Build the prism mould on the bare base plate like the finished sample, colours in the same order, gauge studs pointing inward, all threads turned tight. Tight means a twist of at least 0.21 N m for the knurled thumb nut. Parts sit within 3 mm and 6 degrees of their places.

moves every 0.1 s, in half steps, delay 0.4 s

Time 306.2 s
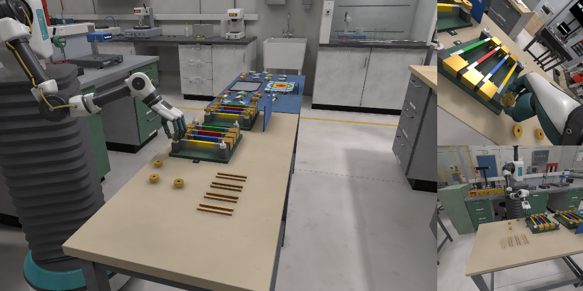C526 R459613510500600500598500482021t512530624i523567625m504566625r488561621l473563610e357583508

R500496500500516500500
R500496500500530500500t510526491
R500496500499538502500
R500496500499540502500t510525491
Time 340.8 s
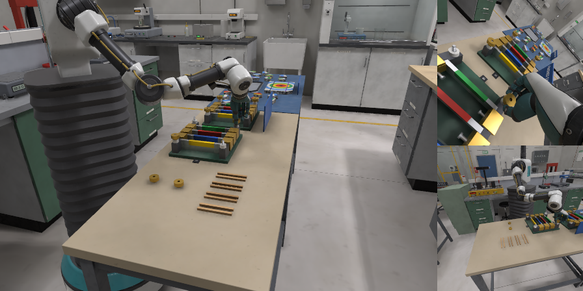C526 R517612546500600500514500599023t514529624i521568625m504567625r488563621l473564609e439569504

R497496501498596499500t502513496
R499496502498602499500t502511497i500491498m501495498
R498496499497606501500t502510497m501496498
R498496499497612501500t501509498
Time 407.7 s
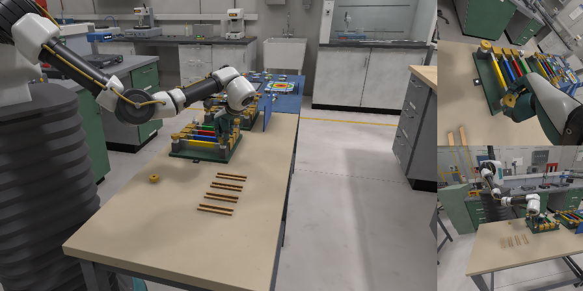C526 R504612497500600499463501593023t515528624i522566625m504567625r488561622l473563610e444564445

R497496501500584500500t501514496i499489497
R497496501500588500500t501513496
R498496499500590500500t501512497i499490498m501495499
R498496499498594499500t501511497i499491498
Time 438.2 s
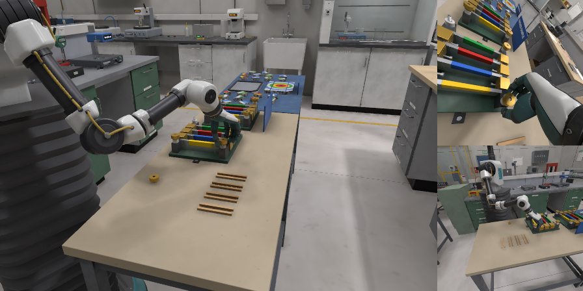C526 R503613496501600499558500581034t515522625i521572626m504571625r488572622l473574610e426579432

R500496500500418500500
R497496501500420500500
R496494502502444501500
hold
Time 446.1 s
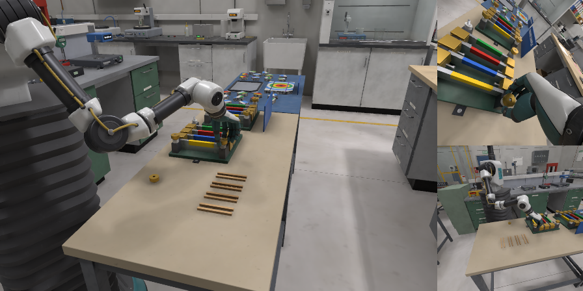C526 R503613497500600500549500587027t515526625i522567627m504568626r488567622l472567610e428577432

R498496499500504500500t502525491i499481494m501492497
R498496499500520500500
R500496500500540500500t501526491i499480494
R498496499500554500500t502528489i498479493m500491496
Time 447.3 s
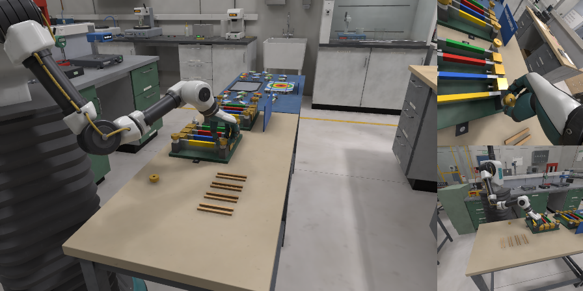C526 R503613497500600500579499561022t514529624i522565626m504567625r488559622l472561609e420582437

R498496499499536502500i498485495
R499496497497540501500t504520494
R499496497498532499500t505521493i498484495m501492497
Rt505522492
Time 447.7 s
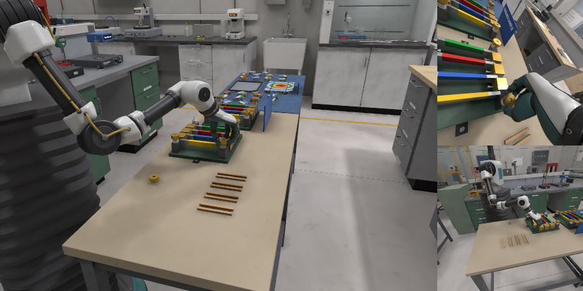C526 R503613497500600500580499560022t514529624i523565626m503567625r488559622l472561609e420582437

hold
hold
R498496499500518500500t505523492i497483494m500491497
R498496499500532500500
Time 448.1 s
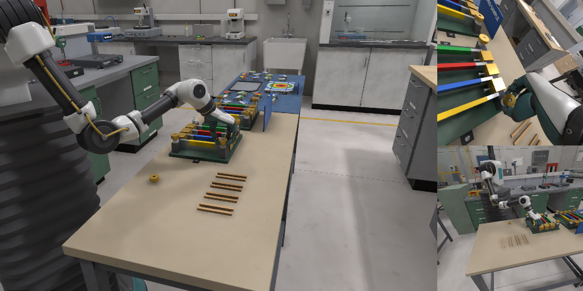C526 R503613497500600500592500539022t514529624i523565626m504567625r488559622l472561609e417583443

R498496499498540499500t505524492
R498496496497538501500
R498496496497526501500
hold
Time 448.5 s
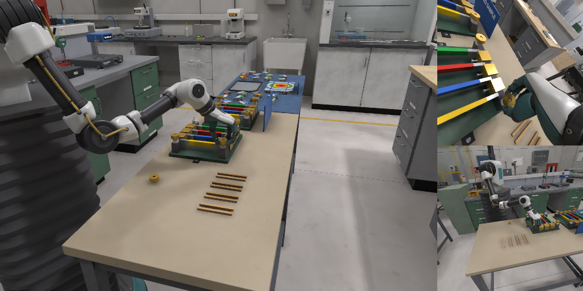C526 R503613497500600501594500534022t515529624i523565626m504567625r488559622l472561609e416584444

hold
R497496493500518500500
R499496494500532500500
R498496496498540499500
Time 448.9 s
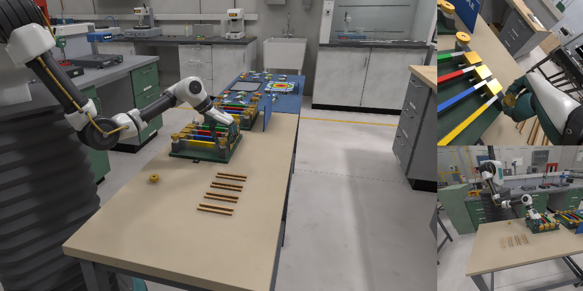C526 R504613498500600500599500511022t514529624i522565626m504567625r488559622l472561609e415584450

R496496495498538499500
R496496495498526499500
R497496493499512502500
Rt508524492i498484495
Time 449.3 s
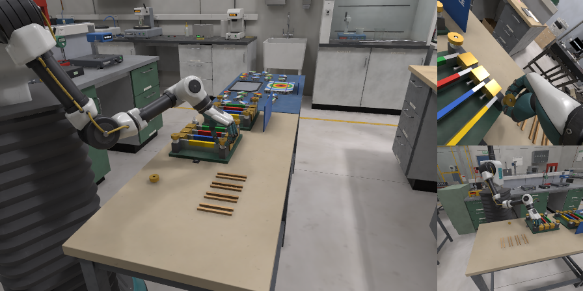C526 R504613498500600501600500500022t514529624i522565626m504567625r488559622l472561609e414583453

hold
hold
R497496493498518499500
R497496493498534499500
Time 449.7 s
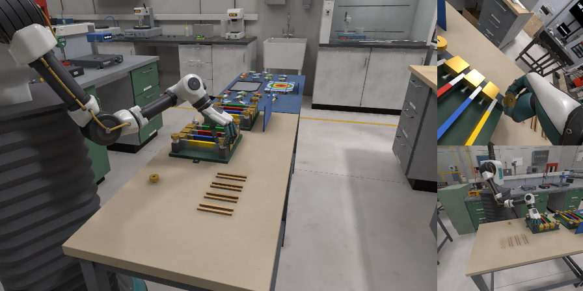C526 R504613498501600500599499483022t513529624i522564626m504568626r488559622l472561609e414583457

R497496493497542501500t508523492
R495496492499540502500
R495496492499526502500
hold
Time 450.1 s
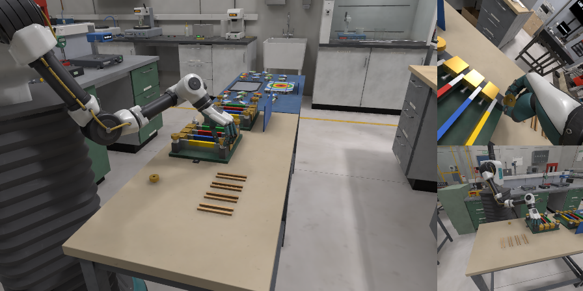C526 R504613498500600501598500480022t514529624i522564626m504567626r488559622l472561609e414582458

Rt509522492i498486495m500490496
hold
R493496493497504501500
hold
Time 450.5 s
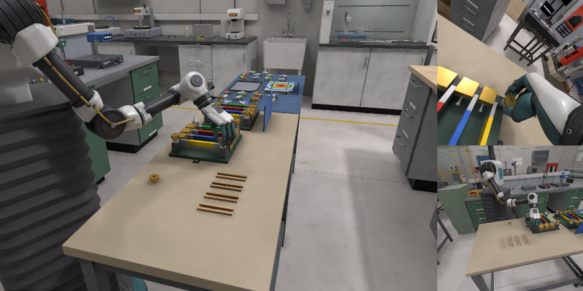C526 R504613498500600501591500458022t514529624i522563626m504568626r488559622l472561609e415580463

Rt506523492i498484495
R494496494
R494496494500510500500
R494496494500524500500
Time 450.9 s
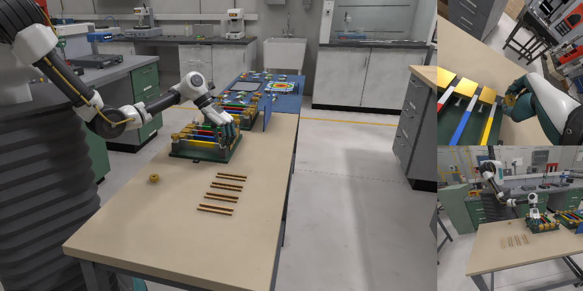C526 R504613498500600500590500457022t516529624i522564626m504567625r488559622l472561609e415580464

R494496494499536502500t504523492
R494496494499542502500
R493496493497536501500
R493496493
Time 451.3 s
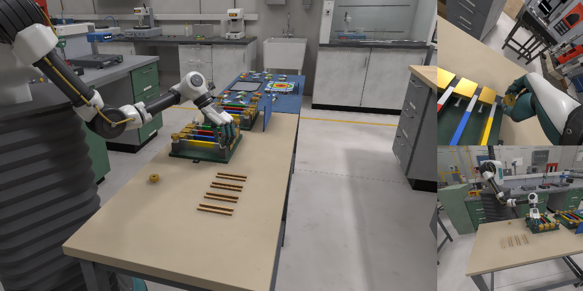C526 R504613498501600500589500455022t517529624i522564626m504567625r488559622l472561609e415580464

R493496493499508502500t510522493i497486495m501488496
hold
hold
Rt508517495i498489496m500491497
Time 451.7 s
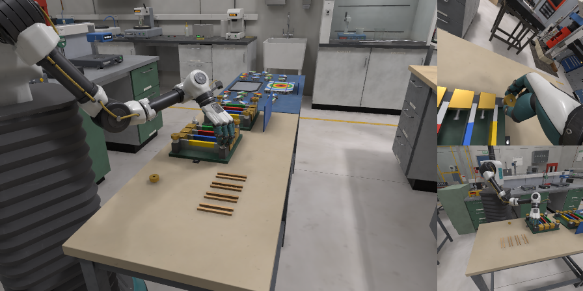C526 R504613498501600500576500435022t513529624i523563626m504568625r488559622l472561609e418577469

Rt503506499i499496499m500497499
R493496493499504502500t500499500i500501500m500501500r500501500l500501500
R493496493499498502500t500497500i500503500m500504500r500504500l500504500
R492498495499462502500t500496500i500504500m500506500r500506500l500506500
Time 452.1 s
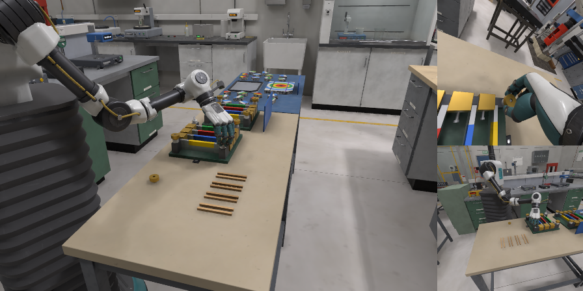C526 R504613498501600500575500434022t513528624i523563626m504568625r488559622l472561609e418577469

R494498499499424502500t501495500i499507499m500504500r500509500l500510500
R497498498500400500500i498506499m501500500r500510500l500509500
R500496500500392500500t502498500i498503499m500498500
R500496500500388500500t501500500i499499500
R499496502502388501500
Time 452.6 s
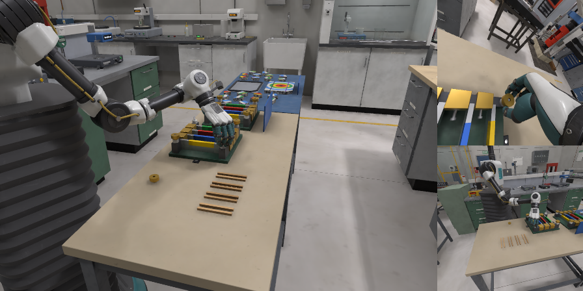C526 R504613497500600500580500440030t513525624i523568626m504572625r488562622l472565609e417578467

R497496501503390499500
R497496501503400499500
R497496501502436501500
R497494501502474501500
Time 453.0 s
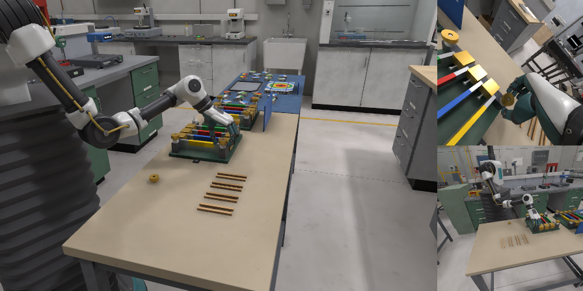C526 R504613497500600499600501509036t514521624i521573625m504571625r488572622l472573609e415584451

hold
R496496502
hold
Rt500510500i500494500m500495500r500494500l500495500
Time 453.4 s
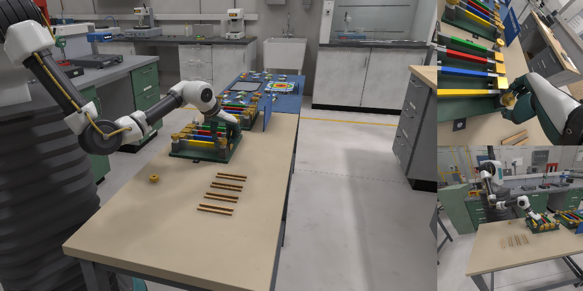C526 R504613496500600499573500569035t515522624i521572626m504571625r488572622l472574609e422581435

hold
Rt500505500i500494500m500495500r500494500l500495500
Rt500499500i499499500r500494500l500495500
Rt502514496i499491497m500496498l500495500
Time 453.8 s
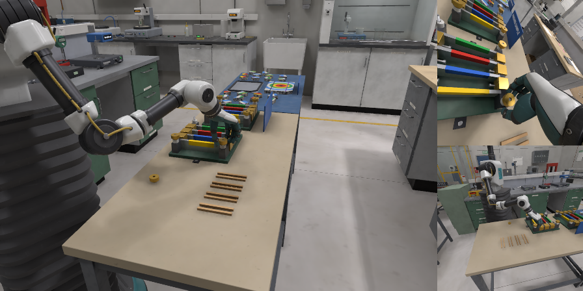C526 R503613497500600500571500570035t515522624i521572626m504571625r488572622l472574609e423581435

Rt503529490i499483495m500493497
Rt505537483i499478492m501490496
Rt505537483i499478492
R499496502500512500500i499477492m501489496r500499500l500499500
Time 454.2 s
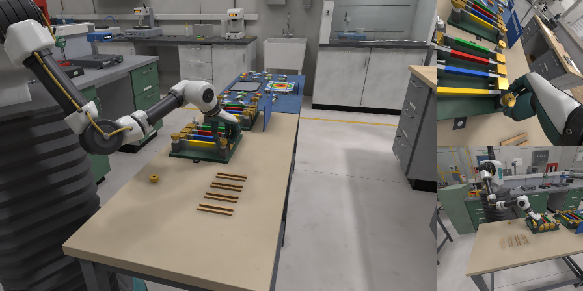C526 R504613497500600500572500570026t514527625i521569626m504567626r488565622l472567609e423581435

R499496502500534500500t505534484
R499496502500550500500t505532486i499478493m500490497
R499496502498556499500t506530487i498480493
R499496502498546499500t508527489i498482494m500490496
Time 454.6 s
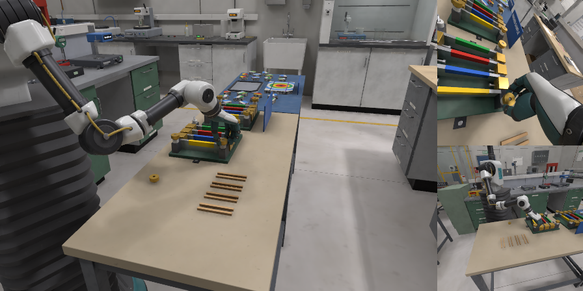C526 R503613496500600500572500570021t514531624i521568626m504566625r488562622l472564609e423581435

R500496500t511525491i497484495
Rt514523492i498486496m500490496
Rt515523492i498487496
Rt515523492m500491497
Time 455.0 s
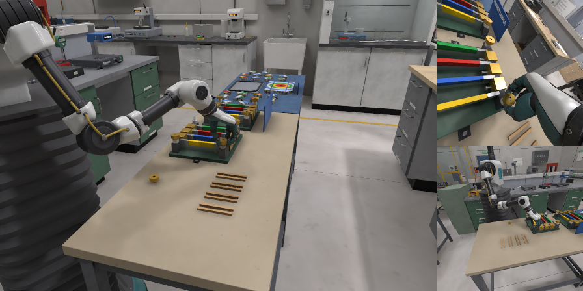C526 R503613497500600500589500546021t509531623i523567626m504567626r488561622l472563609e418583441

R500496500500504500500t515523492i497487496
R500496500500518500500t515523492
R499496502500532500500t515524492i497486496
R497496501498540499500m501493498
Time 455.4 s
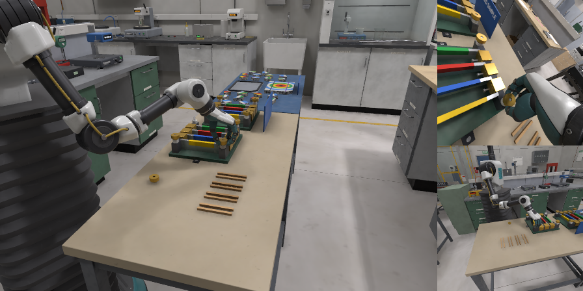C526 R503613497500600500593500537021t508530623i523566625m504567625r488561622l472563609e417583443

R496496502498538499500
R497496505500526500500t517523492i497483495m501497499
hold
Rt515520493i498484495m500500499
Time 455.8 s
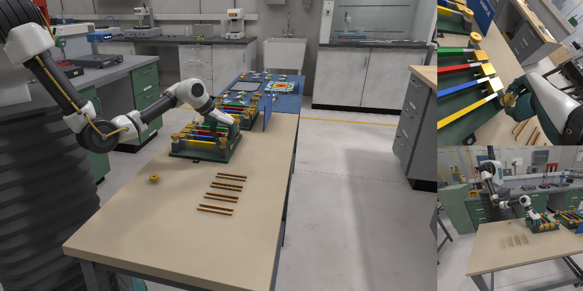C526 R504613497500600500596500528021t509530624i523567626m503565625r488561622l472563609e416584446

hold
Rt515519494
R497496508502508501500t516521492m500499500
R497496508502524501500t516523491i500483495
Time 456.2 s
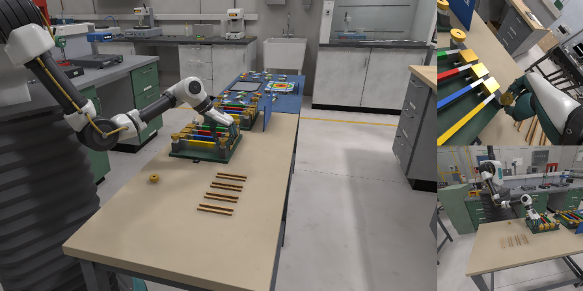C526 R504613496500600499600500510019t511531624i521568626m504562624r488561622l472563609e414584450

R498496511501536498500
R498496511501540498500
R498496511500532500500i498482495
hold
R500496507502506501500
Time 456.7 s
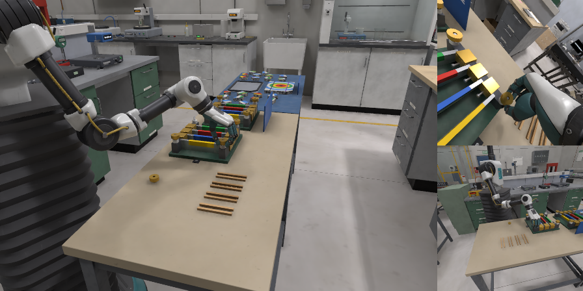C526 R503613496500600499600500503019t510531624i521568626m504563624r488561622l472563609e414584452

hold
hold
Rt511518494i498486496m500497499
Rt504506499i499495499m500499500
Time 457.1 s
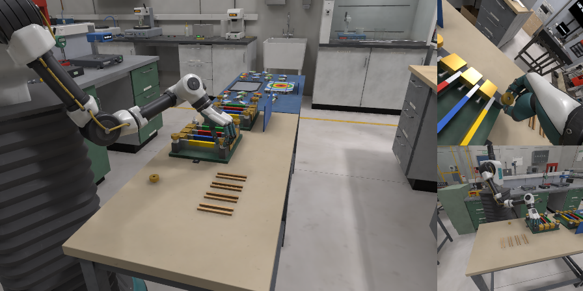C526 R503613496500600499598500482021t513531624i522569626m504565625r488561622l472563609e414583457

Rt500499500i500501500m500501500r500501500l500501500
R500498504t500497500i500503500m500503500r500504500l500504500
Rt501496500i500505500m500505500r500506500l500506500
R499496502t503490500i500508499m500510500r500510500l500511500
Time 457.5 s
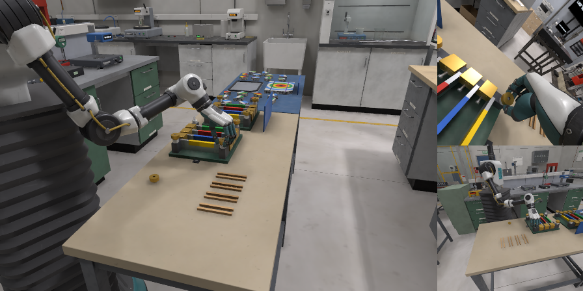C526 R503613496500600500598500482021t513530624i521569626m504565625r488561622l472563609e414583457

R497492501t503490500i500503499m500506500r500510500l500510500
R497486501t502495500
R497476501
R497466501t500501500
